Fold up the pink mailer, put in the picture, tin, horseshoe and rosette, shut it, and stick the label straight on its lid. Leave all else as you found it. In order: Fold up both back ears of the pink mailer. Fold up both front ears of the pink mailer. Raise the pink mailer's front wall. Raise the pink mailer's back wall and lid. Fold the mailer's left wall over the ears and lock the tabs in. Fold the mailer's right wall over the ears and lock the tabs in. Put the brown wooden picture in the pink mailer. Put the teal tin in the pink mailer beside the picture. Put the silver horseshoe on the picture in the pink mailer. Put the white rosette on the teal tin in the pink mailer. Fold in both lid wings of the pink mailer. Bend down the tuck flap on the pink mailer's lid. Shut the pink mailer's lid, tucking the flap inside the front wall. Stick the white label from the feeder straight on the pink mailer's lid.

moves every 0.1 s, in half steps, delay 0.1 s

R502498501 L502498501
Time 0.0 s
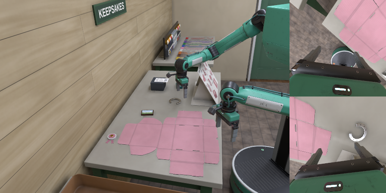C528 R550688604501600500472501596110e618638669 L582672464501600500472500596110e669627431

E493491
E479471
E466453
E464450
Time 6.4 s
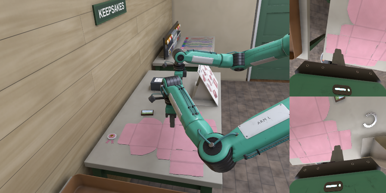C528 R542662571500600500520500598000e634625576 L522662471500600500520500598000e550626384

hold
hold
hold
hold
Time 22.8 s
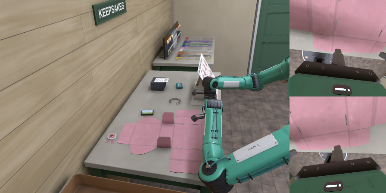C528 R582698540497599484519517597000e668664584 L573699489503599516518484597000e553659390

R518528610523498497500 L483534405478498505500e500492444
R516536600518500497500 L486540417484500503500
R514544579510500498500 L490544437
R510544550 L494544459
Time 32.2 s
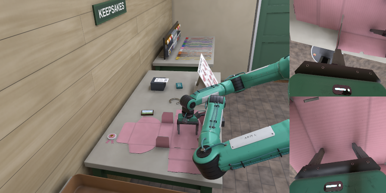C528 R549716527500600500401500517095e631659570 L575697489501600500517500599000e549651401

L429498517e489478500
L435512515
L443522513
L455526512
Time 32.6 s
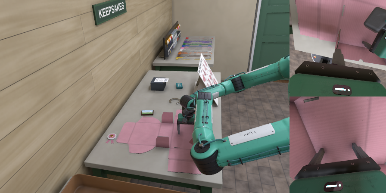C528 R549716527500600500401500517095e631659570 L561695492500600500517500599000e546646401

L467528510
L484524503
L496514500
L480494500
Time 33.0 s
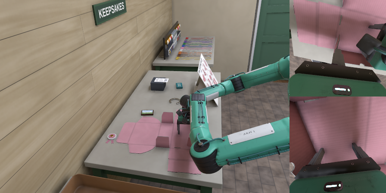C528 R549716527500600500401500517095e631659570 L555697494499600500517500599000e546645402

L455474502
L418462507
L395468510e487462510
L382482513e490464522
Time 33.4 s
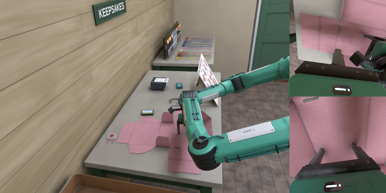C528 R549716527500600500401500517095e631659570 L545692495500600500517500599000e545642402

L378494515e494472533
L374500516e499474544
L383500515
L401500512
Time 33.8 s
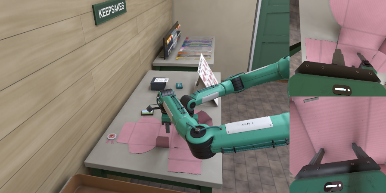C528 R549716527500600500401500517095e631659570 L514690499501600500517500599000e543635409

L423502509
L457500505
hold
hold
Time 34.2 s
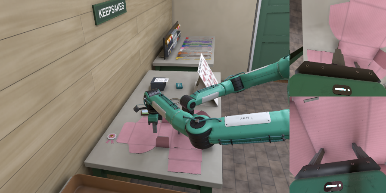C528 R549716527500600500401500517095e631659570 L501691500501600500517500599000e544631418

hold
hold
hold
L500500500
L499502503
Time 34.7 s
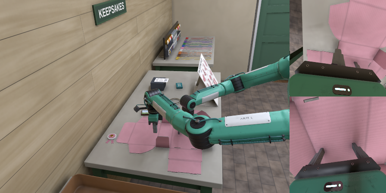C528 R549716527500600500401500517095e631659570 L501691500500600500517500599000e544631418

hold
hold
hold
L486516502500502500500
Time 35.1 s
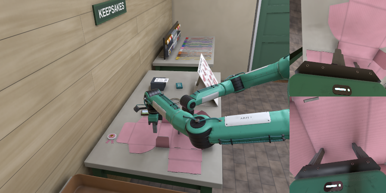C528 R549716527500600500401500517095e631659570 L501691501500600500517500599000e545631419

L471536504
L472548505500504500500
L478550505
L494544501500502500500
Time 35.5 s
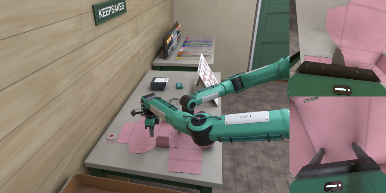C528 R549716527500600500401500517095e631659570 L496699502500600500519500598000e547633424

L507534497
L524508494501500506500
L535482491502500510500e482502447
L545468489503500512500
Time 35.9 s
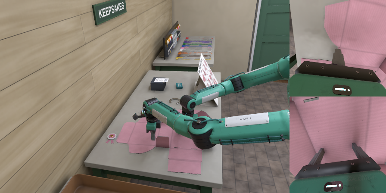C528 R549716527500600500401500517095e631659570 L497704502499600500519500598000e548636424

L554468490503500512500
L562474493504500514500
L567482493504500514500
L569494493501500513500
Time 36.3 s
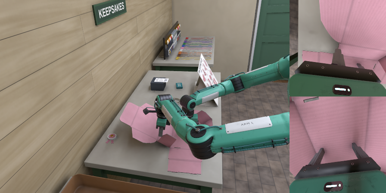C528 R549716527500600500401500517095e632659570 L509696500485599503519500598000e544636410

L568504491500500511500
L564514492502500510500e500512480
L558522493502500510500
L545528494501500508500
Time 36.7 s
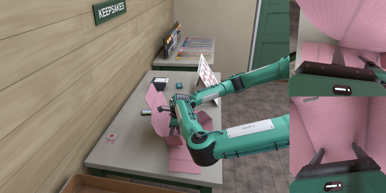C528 R549716527500600500401500517095e631659570 L523695498475597505519500598000e543638403

L533528497501500506500
L519522498
hold
hold
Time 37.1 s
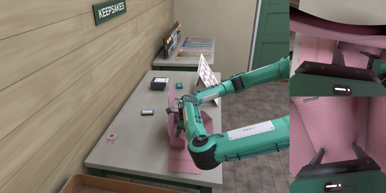C528 R549716527500600500401500517095e631659570 L530698497471596505519500598000e544640402

hold
R506492498500502500468 L497510499
R508460494
R511420495501504502500 L499510498
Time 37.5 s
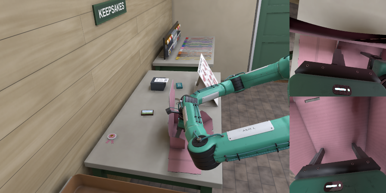C528 R549714526501600500402501517081e631659570 L530698497472596505519500598000e544640402

R522398501
R550408525500502500500
R572428547e556468559
R581446563e570468563
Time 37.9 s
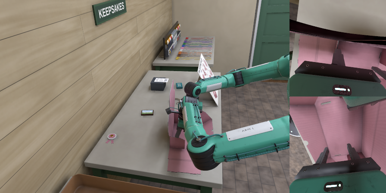C528 R557695530500600500402499519063e635653577 L529698497471596506519500598000e544640401

R580456570
R568478573
R549502568
R517524545
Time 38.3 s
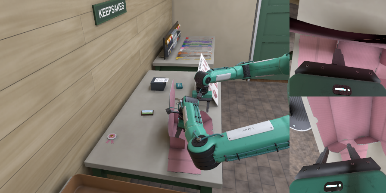C528 R573688546499600500402499519063e651647590 L530698497471596505519500598000e544640401

R490534522
R465522510
R451504508
R447506509
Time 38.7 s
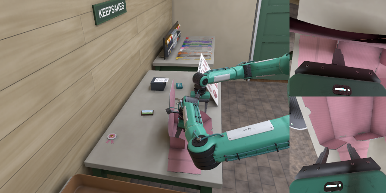C528 R569692551500600500402500519063e654647591 L530698497471596505519500598000e544640401

R447514509
R454522509
R462526508
R467526505
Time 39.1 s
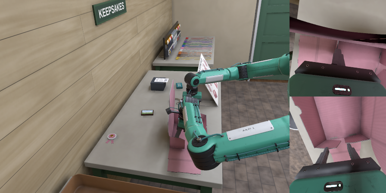C528 R558694553501600500402501519062e645647587 L530698497471596506519500598000e544640401

R474526505 L499508498
R486526502 L497498503
R497522499 L494486507
R506518498 L494472496500500496500
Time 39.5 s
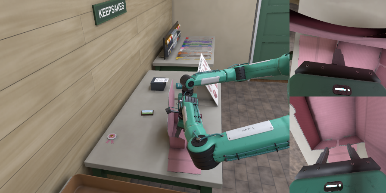C528 R552697554501600500402501519062e641648584 L529698498471596505519500598000e544640402

L499462477499500492500
L505458455496500486500
L511462445497500482500e490480456
L509476464499500487500
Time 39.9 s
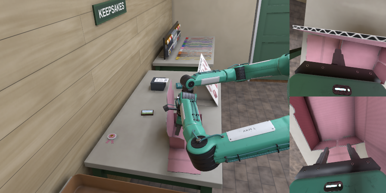C528 R552697554500600500402500519061e641648584 L529690491479598504519500598000e543637398

L503492488
L502500499497500499500
hold
hold
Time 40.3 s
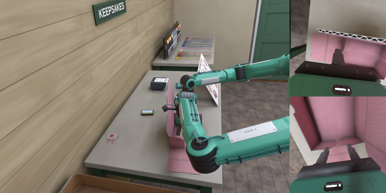C528 R552697554500600500402500519061e641648584 L530688488483598503519500598000e542635393

R503516488501500502500 L503504462499500494540
R500516478502502504500 L506508421499500487540
R499518472502502504500 L503510394497500482540
R498522475 L502514386496500480540
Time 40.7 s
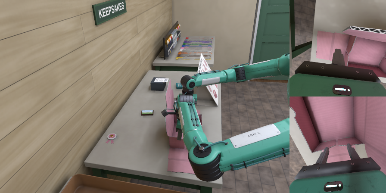C528 R552697552498600500402498520061e641648584 L531689477489599502519500598000e542636385

R501522487501500502500 L500528387496500484540e517500402
L496540393498502490540e522500408
L492550404498502494539e528506417
L486554415e527508432
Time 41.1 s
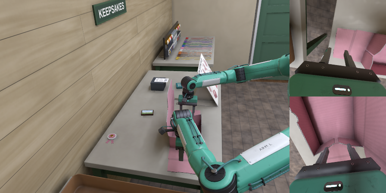C528 R551697549497600501402497520062e640649583 L530696452499600500520500598053e546637363

L486548432e523506447
L490536452
L496518476
hold
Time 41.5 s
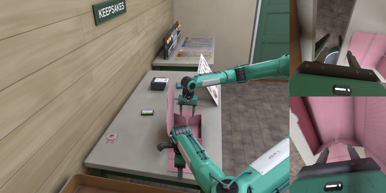C528 R551697549497600501402497520062e640649583 L527706439500600500520500598063e551638351

hold
hold
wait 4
L504516500
L511534500
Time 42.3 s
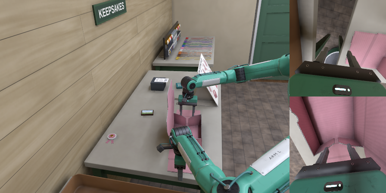C528 R551697549497600501402497520062e640649583 L528706439500600500520500598063e552638350

L512542502
L510542502
L507538501
L502530504
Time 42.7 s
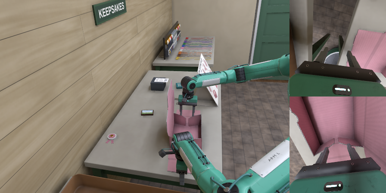C528 R551697549497600501402497520062e640649583 L530714439500600500520500598063e553642351

L504518514
L506506524
L504506520
L503506512
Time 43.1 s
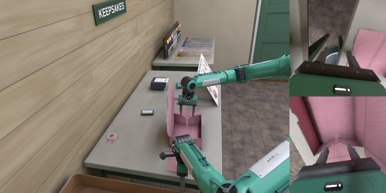C528 R551697549497600501402497520062e640649582 L530718441500600500520500598062e553644353

hold
hold
L503502507
L503498507502498499500
L501488508512500497500
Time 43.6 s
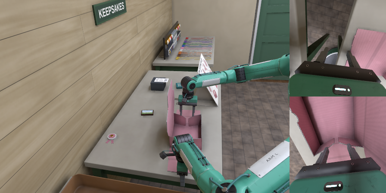C528 R551697549497600501402497520062e640649582 L530718441500600500520500598062e553644354

L503476512524500496500
L506472519538500492500e519490453
L507476527552500489500
L509480537556500489500
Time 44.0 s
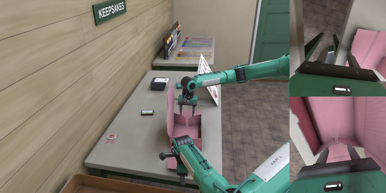C528 R551697549497600501402497520063e640649583 L531715443504599516519484597062e555643347

L511478545554500490500
L513474557542502491500
L515472565528500495500
L516468574516500497500
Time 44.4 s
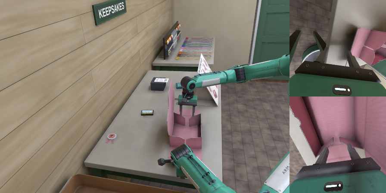C528 R551697549498600501402498520063e640649583 L532709450511586551517448584062e561645339

R502518499 L515460572508500499500
L516460574504500500500e473504549
L516466578
L517474582504502498500
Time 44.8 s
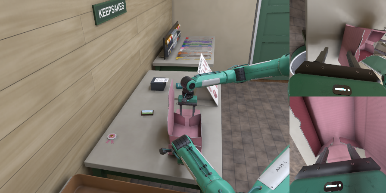C528 R551697549498600501402498520064e639649582 L535702466511581558516441579063e558648346

L518482584
L518490579498500501500
L516494574490500502500
L515498565483500505500
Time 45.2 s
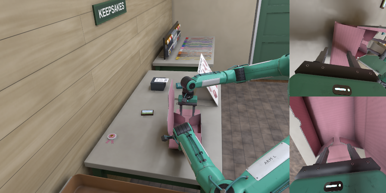C528 R551697549498600501402498520063e640649583 L539698483512580558515441579063e553651361

L511502552478500505500
L505502528486500502500e484486550
L501500508494500502500
hold
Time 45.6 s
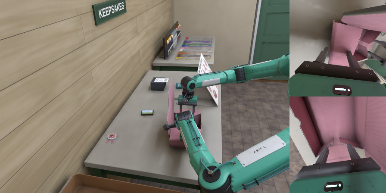C528 R551697549498600501402497520063e640649582 L541698494510587548517451586063e548649376

hold
hold
L505502526492500501491
L508504549482500503500
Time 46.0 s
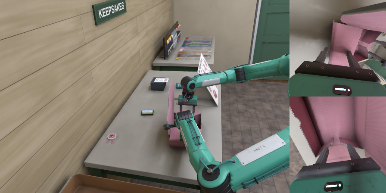C528 R551697549498600501402497520063e640649582 L541698494509587548517452586063e548649376

L506510541464500507500
L499518518451498512500
L490524507451496527500
L482530503459496541500
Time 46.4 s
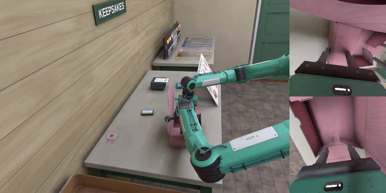C528 R551697549498600501402498520063e640649582 L542699501506595529519470594055e545644395

L481536502476496541500e501484558
L480542500491498536500
L481542497501500528500
L488536497504500520500
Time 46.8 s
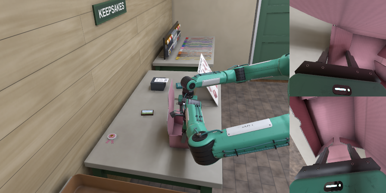C528 R552697550498600500402498520063e639649582 L538707502476597505519500598055e545641407

L492520497503500512500
hold
hold
hold
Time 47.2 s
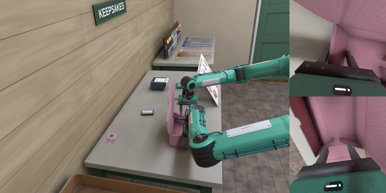C528 R551697550498600500402498520063e640649582 L536712502467594507520500598055e546643407

L496504486500500500460
L494508476500500500460
L494506475498498501460
L497500482498498501472
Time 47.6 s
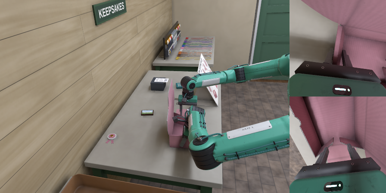C528 R551697550498600500402498520063e640649582 L536713499467594507520499598023e546644404

L496500486498500501500
hold
hold
hold
hold
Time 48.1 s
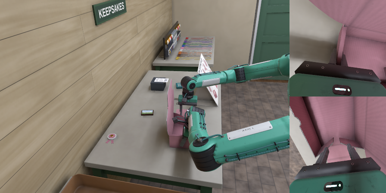C528 R551697549497600500402497520062e640649582 L535713497467594507519500598009e545643403

L497510499500500500504
L498520501
L498534501
L497548499e507516506
